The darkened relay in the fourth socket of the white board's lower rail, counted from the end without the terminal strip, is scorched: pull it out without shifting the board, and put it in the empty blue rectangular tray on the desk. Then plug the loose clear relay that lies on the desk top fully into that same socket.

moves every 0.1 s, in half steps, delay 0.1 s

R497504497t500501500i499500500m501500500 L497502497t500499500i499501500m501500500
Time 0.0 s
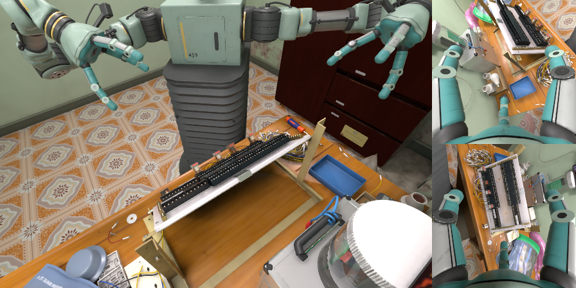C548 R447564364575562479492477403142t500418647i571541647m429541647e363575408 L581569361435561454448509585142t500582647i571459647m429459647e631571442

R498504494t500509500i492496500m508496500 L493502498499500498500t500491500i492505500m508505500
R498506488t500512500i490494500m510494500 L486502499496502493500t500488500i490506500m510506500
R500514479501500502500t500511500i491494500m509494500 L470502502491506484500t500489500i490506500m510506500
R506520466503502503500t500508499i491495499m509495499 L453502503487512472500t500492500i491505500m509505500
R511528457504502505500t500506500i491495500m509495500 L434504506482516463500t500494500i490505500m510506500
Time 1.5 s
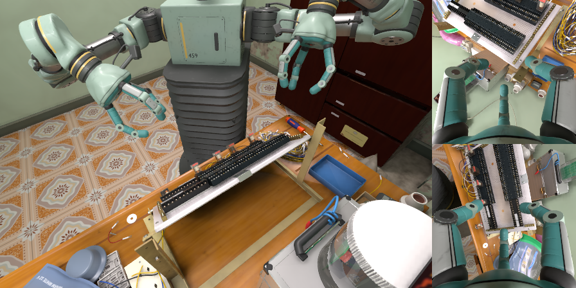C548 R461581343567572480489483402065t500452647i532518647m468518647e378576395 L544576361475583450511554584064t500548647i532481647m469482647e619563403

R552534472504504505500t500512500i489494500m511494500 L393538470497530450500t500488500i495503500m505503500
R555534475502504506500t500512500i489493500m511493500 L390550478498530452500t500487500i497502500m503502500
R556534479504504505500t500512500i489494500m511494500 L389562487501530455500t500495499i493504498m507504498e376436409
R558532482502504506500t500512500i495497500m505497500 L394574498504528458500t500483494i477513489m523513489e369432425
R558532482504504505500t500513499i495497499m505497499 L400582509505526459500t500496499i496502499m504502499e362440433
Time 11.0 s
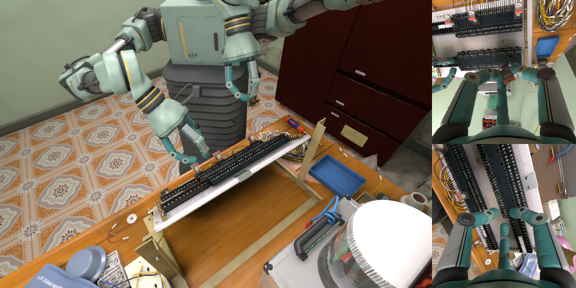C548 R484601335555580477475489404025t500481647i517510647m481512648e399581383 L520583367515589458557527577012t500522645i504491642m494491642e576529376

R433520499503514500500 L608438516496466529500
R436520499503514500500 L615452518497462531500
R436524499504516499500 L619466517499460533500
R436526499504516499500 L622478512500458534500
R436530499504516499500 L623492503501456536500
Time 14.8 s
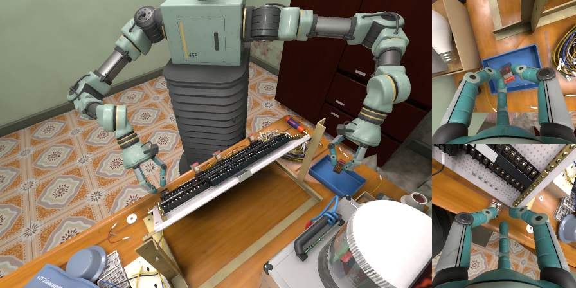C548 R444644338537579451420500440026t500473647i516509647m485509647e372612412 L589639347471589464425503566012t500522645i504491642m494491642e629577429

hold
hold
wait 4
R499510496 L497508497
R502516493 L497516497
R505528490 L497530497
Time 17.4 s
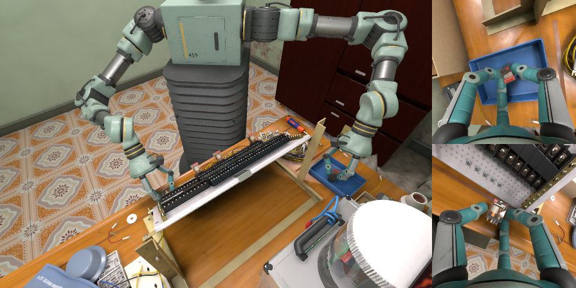C548 R446655336537579451420500440025t500460647i510506647m492505646e375617412 L589651347471589464425503566014t500524646i506491643m494491643e628576426

Rt500506500i495497500m503498501 Lt500503500i503498500m497498500
Rt500504499i495497497m503497498 Lt500506500i512496502m489496502
Rt500510497i488493491m510493492 Lt500506500i515496503m487496503
Rt500515495i482490486m516489487 Lt500502501m488497503
Rt500512496i486492490m513492491 Lt500498501i508499502m492499502
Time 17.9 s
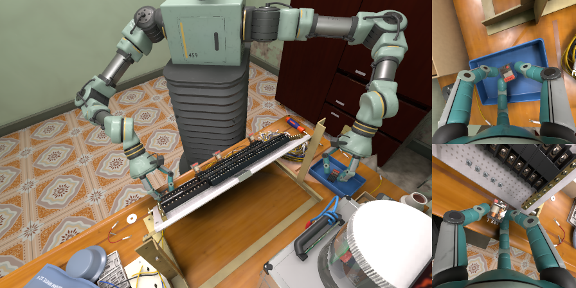C548 R446655336537579451420500440018t500464647i507504647m494504646e375617412 L589652347471589464425503566031t500531646i515487644m484487644e628576426

Rt500513496i485492491m513492491 Lt500496500i504500501m494499501
Lt500497500i503500501m494500501
hold
Lm496500501
hold
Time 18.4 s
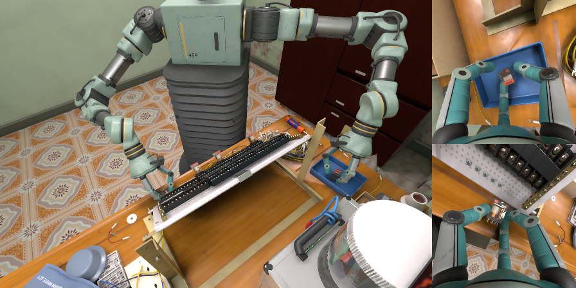C548 R446655336537579451420500440017t500464647i506504646m495503646e376617412 L589651347471589464425503566039t500528646i524486646m475486646e628576426

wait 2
Lm500499500
L500504497
hold
Lm501500500
L499504498
hold
Lm501500500
L499502498
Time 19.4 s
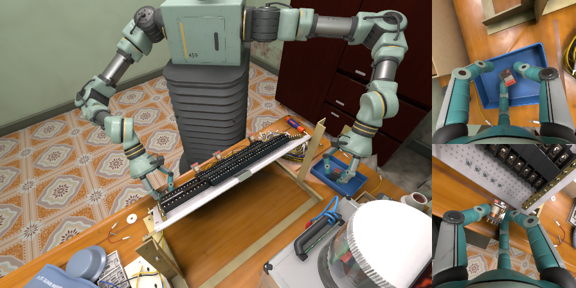C548 R446655336537579451420500440017t500464647i506504646m495503646e376617413 L589652347471589464425503566040t500528647i524486646m475486647e628576426

R496500498 L499496498
R497496500 L497488497
R494488502 L497470497
R493482504 L497454497
R490474506e481486508 L498434501500500503500
R489468509e479484510 L496418508
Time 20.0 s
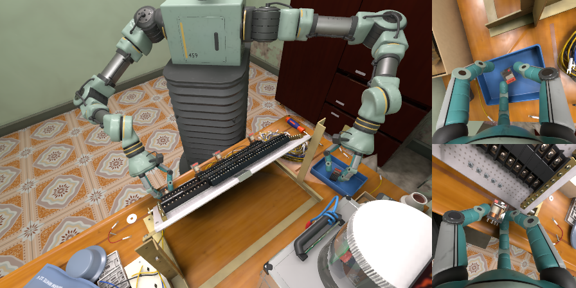C548 R445653337537579450420500440017t500464647i506504646m495503646e374616413 L589647347471589464425502566039t500528647i524486646m476486647e629576427

R491464511499498498500 L493404516501500504500
R493460514497496497500 L490394522502502506500
R497454518494494492500 L486388527504502507500
R504448523489492491500 L482384528502502509500
R508442528486490486500 L476382531503502510500
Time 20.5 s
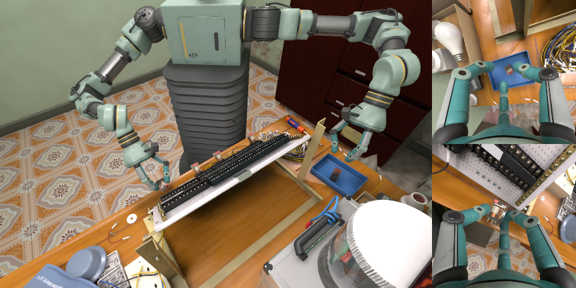C548 R444644340539577450421500439017t500464647i506504646m495503646e371613414 L588625351467588464426499567039t500528647i524486646m476486647e630576434

R512440529483488486500 L473384530503502510500
R515438530481486484500 L468384530503502510500e499502511
R516438528479486484500 L461386528503502510500e501500504
R518436527477486483500 L453388524503502510500e498494491
R519436526477486483500 L446392522505504512500
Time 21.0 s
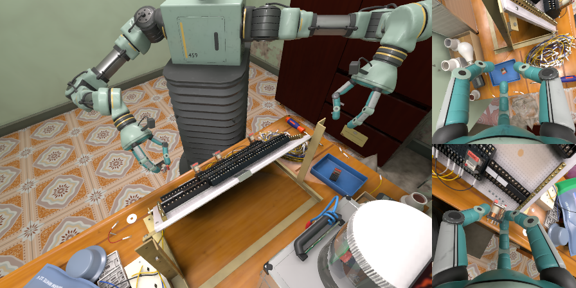C548 R448630347551565444427499432017t500464647i506504646m495503646e366612420 L582599358461586466427493567039t500528647i524486646m476486647e630574434

R523438525477486483500 L435398519505504512500
R525440523476486481500 L426402515506504513500
R527440519476488481500 L415412511506502513500
R527442514473488481500 L406422509504502515500
R529442507473488481500 L395436503504502515500
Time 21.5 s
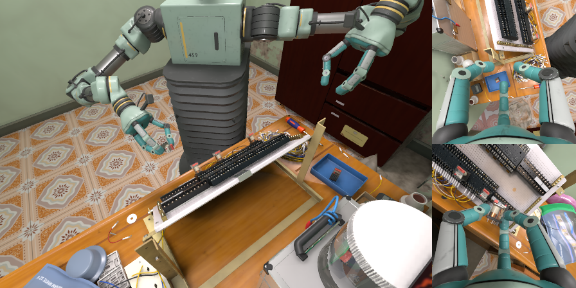C548 R454615352564547440434495425017t500464647i506504646m495503646e364613425 L568576363452583470429484569039t500528647i524486646m476486647e628567424

R534446503472488479500 L388448498504504515500
R536448499472488479500 L382462490504504515500
R537452497470488481500 L376476487504504515500
R540454498470490481500 L375490483503502513500e471464451
R543456501470490481500 L374500481505502512500e470468449
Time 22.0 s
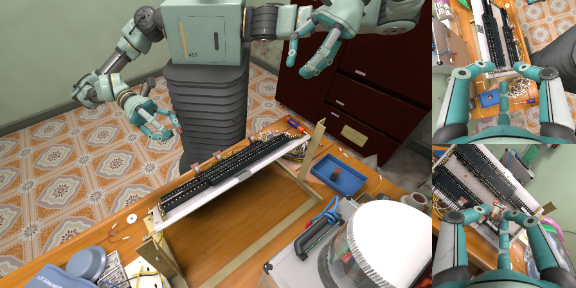C548 R462601354575524438439488422017t500464647i506504646m495503646e367618425 L544565363444578474433474569039t500528647i524486646m476486647e622558410

R548458504470490481500 L376512477505502512500e465472446
R548460504470492481500 L376520474505502512500e459474443
R551462504470492481500 L378528470502502512500
R551466501472494479500 L380532470502502512500
R550470500473494481500 L390534472503502510500
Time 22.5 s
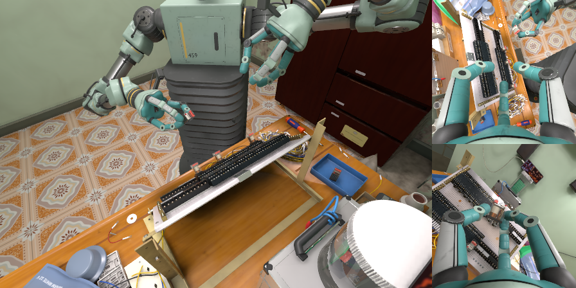C548 R473590355581499441442478422017t500464647i506504646m495503646e375626422 L516567359437574477436467569039t500528647i524486646m476486647e611552394

R546476495476494484500 L404534474502502509500
R533482493482496489500 L429526479502502506500
R523490493488498492500 L451520486
L475510492
hold
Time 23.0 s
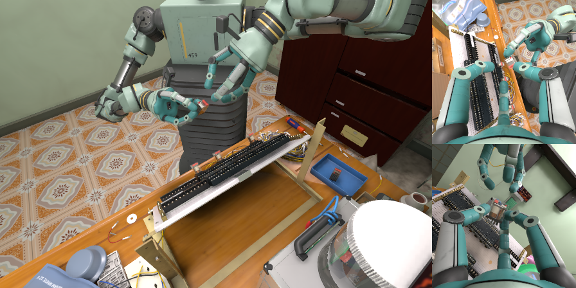C548 R482584354581481445442472424017t500464647i506504646m495503646e384632418 L497573355433571480439462569039t500528647i524486646m476486647e600552382

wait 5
L499500496
hold
hold
hold
L495504497501500502500
L490510498
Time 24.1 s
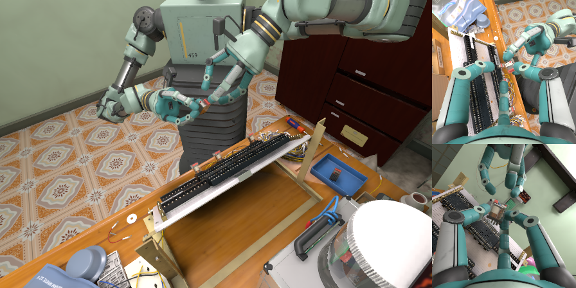C548 R483584354581479445442471424017t500464647i506504646m495503646e385633418 L496573355433571480439462569039t500528647i524486646m476486647e599552381

L486518499504498502500
L480526498507496502500
L480530498507496502500
L480530498507498502500
L482526500
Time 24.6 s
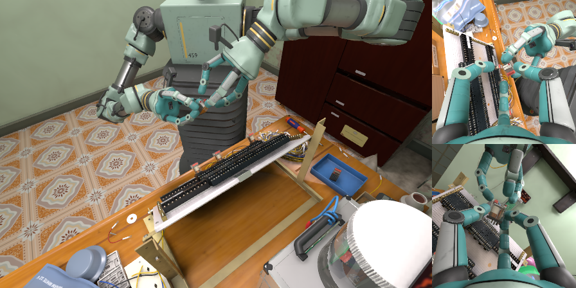C548 R483584354581479445441471424017t500464647i506504646m495503646e385633418 L493577355432571481438459567039t500528647i524486646m476486647e598554379

L484524500
L489520499
L490514498
hold
hold
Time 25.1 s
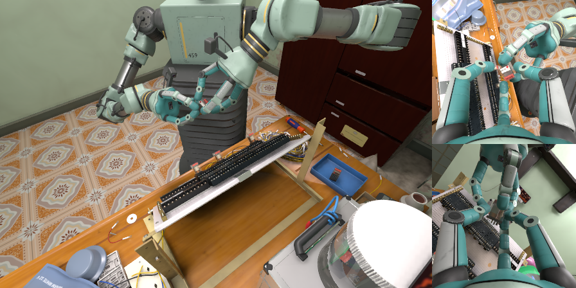C548 R483584354581479445441471424017t500464647i506504646m495503646e385633418 L490581356432571482438457566039t500528647i524486646m476486647e596556378

hold
Lt500496500i497502500m504503500
Lt500495500i496502500m505503500
Lt500495500i496502500
Lt500495500i496502500m505503500
Lt500500499i496502500m505503500
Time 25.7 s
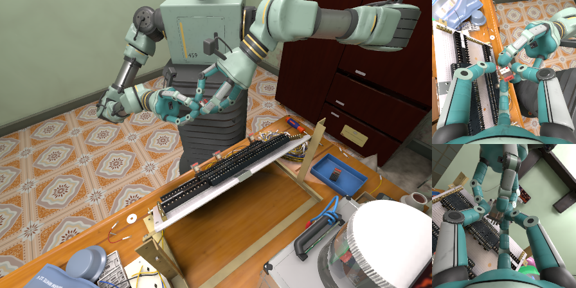C548 R483584354581479445442471424017t500464647i506504646m495503646e385633418 L490582356432571482438457566031t500524647i521488647m480488647e596556378

Lt500501500i496503500m505503500
Lt500499500i500501500m502501499
Lt500483493i483510490m519511489
Lt500469483i467518475m534520473
Lt500461473i459524461m541525459
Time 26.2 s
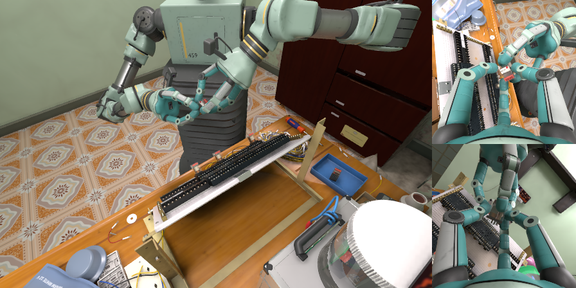C548 R483584354581479445442471424017t500464647i506504646m495503646e385633418 L490582356432571482438457566026t500523647i518490646m483490647e596556378

Lt500464477i467522471m529523472
Rt500515496i484491489m515491490 Lt500463474i466524465m524524472
Rt500517495i482490487m517490488 Lm521524475
Rt500518494i480489485m519489486
Lt500464475i466524464m520525475
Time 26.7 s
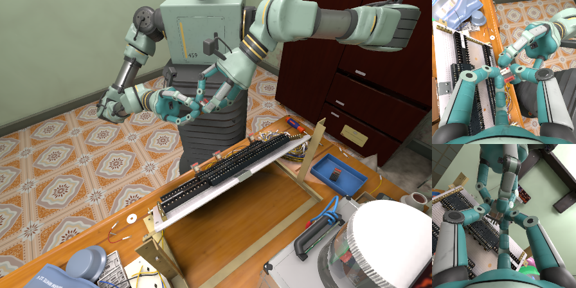C548 R483584355581479445442471424017t500464647i506503646m495503646e386633418 L490582356432571482438457566014t500521646i511490643m500490640e596556377

hold
Rt500514496i485491490m515492490
Rt500505499i495497497m505497497
Rt500499500i501500500m499500500 Li466525464m519526476
Rt500498500i502501500m498501500
Rt500497500i503502500m497502500 Lt501465477i468524467m516525479
Rt500497500i503502500m496502500 Lt501470482i473522474m510523486
Rt500489499i517510500m482510500 Lt501472485i476520478m507521490
Rt500486499i525514500m475515500 Lt501471484
Rt500491500i522513500m478513501 Lt501471483m506522490
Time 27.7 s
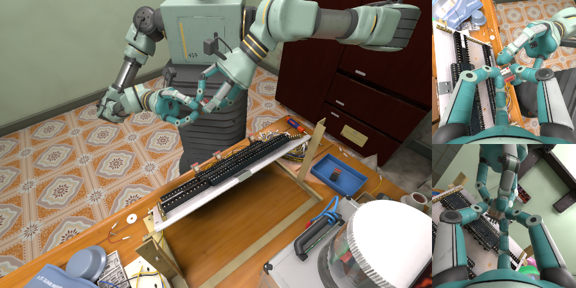C548 R483584354581479445441471424030t500458647i511506646m489506646e385633418 L490582356432571482438457566014t500521646i510490643m499490640e596556378

Rt500499500
Rt500505500i506504500m494504500
Rt500506500 Lt501470482i477520478m506522490
Rt500507500
Rt500507500
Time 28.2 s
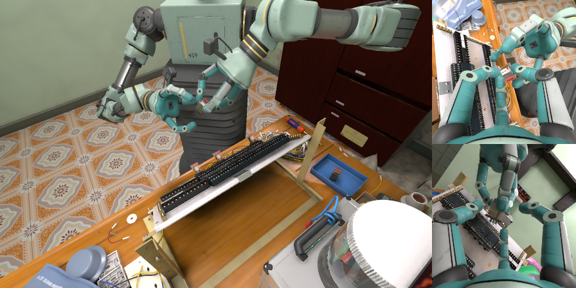C548 R483584354581479445441471424067t500452646i533519647m467519646e385633418 L490582356432571482438457566014t500521646i510490643m499490641e596556378

R497504497t500507500 Lt501469482m505522491
R496506498 L500500497t501469481i477521478
R491506502
R485508507 L503496497499500498500t501469481m504523491
R479510512 L507492499497502497500t501468481
